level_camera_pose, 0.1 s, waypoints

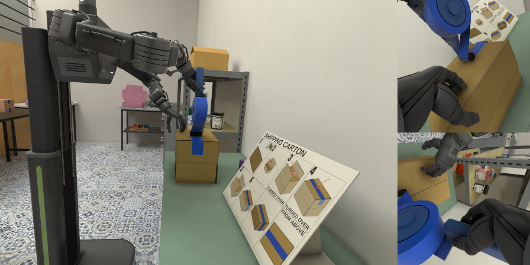R 8 8 967, 75 65 -12, -9 29 95, 17, tips 14 20 104, 17 50 104, 3 49 102, -9 42 98, -23 36 86. L -103 204 1042, 11 99 -13, -94 14 32, 50, tips 13 -8 105, 17 -70 106, 3 -71 104, -11 -71 102, -23 -73 92. Base. Camera 1165, 1 20 98, 100 -6 0
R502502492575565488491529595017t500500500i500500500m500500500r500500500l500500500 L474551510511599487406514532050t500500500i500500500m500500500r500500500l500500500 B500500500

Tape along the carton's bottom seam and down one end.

R500502506575565488491528596001t498524492i500493497m501490495r500497498l504499498 L474553511510599488406513532049t500499500m500501501
